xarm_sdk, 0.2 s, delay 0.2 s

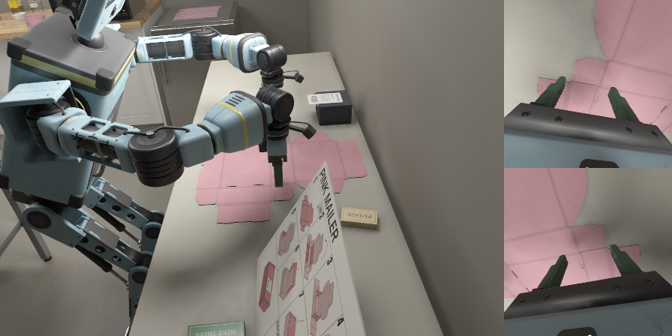R 598 -244 910, -1 6 -100, -5 -100 -5, 80. L 615 51 905, -1 -5 -100, -4 -100 5, 80. Base. Camera 557 -1116 1537, -3 82 -57, 100 -3 -9
right.set_servo_cartesian([598.4, -243.9, 910.3, -176.8, 0.5, -2.7])
right.set_gripper_position(618)
left.set_servo_cartesian([614.9, 50.9, 904.8, 176.9, 0.2, -2.6])
left.set_gripper_position(618)
base.move(0.0, 0.0, 0.0)

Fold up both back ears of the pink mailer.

right.set_servo_cartesian([602.8, -241.8, 876.5, -176.9, 0.3, -2.7])
left.set_servo_cartesian([617.5, 48.2, 874.7, 176.8, 0.0, -2.6])
base.move(0.1, -0.1, 0.0)
